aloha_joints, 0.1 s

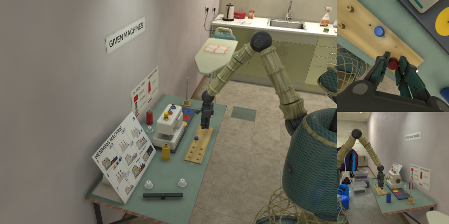R joints 156 26 -29 118 -18 -29 -21, 528 -573 828, 1 0 -100, -1 -100 0, 25. Torso joints 509. Base. Camera 921 979 1933, -7 -84 -54, -100 7 2
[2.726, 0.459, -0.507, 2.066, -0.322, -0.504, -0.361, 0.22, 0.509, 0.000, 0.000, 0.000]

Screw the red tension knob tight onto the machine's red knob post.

[2.767, 0.486, -0.460, 2.039, -0.418, -0.569, -0.517, 0.00, 0.509, 0.000, 0.000, 0.000]
